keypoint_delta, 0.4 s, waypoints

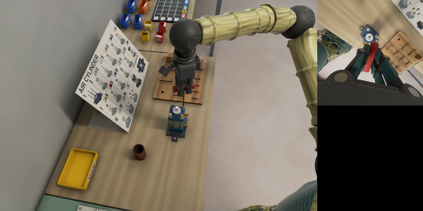R 44 669 529, 1 100 0, -17 0 98, 17. Base. Camera 921, -5 83 56, 100 7 0

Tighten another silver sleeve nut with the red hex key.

R501500501489501515513501483 B501500501
